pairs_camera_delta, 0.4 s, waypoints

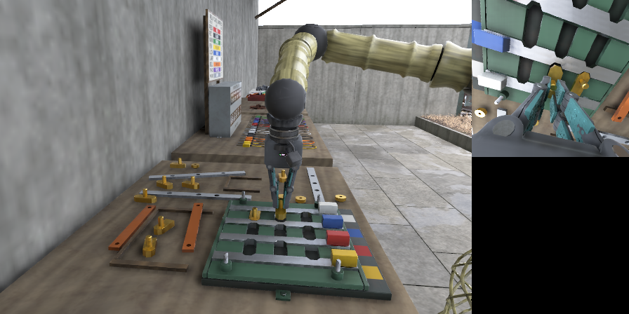R 106 93 813, 1 92 38, -99 -3 11, 11. Base. Camera 373, 1 -97 -26

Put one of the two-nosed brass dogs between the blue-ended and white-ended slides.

position x=+0 y=+9 z=-1 rotation rx=-0.7 ry=+0.0 rz=+0.1 grip=-11 | base forward=+0 left=+0 turn_left=+0.0
